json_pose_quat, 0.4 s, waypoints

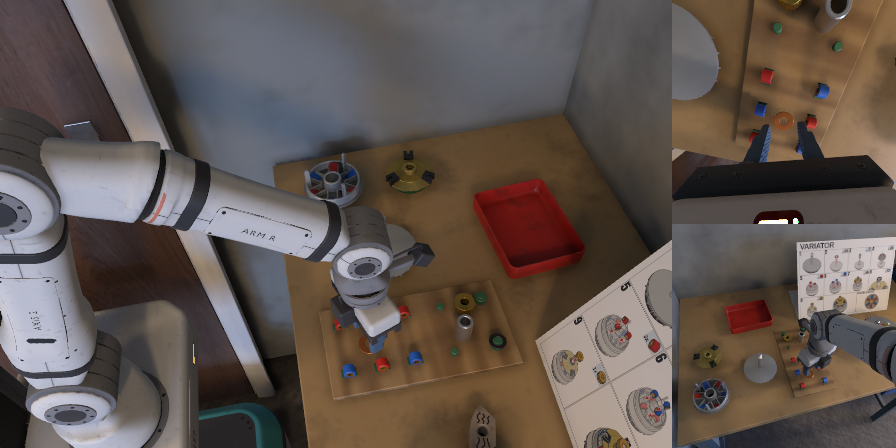R 480 -1 48, 0 1 -100, 34 -94 -1, 37. Camera 435 -421 829, 3 63 -78, 98 -16 -9
{"arm": {"position": [0.480, -0.001, 0.048], "rotation": [0.003, -0.985, -0.170, -0.001], "gripper": 0.037}}

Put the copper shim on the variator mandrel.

{"arm": {"position": [0.480, 0.000, 0.019], "rotation": [0.003, -0.986, -0.169, -0.002]}}
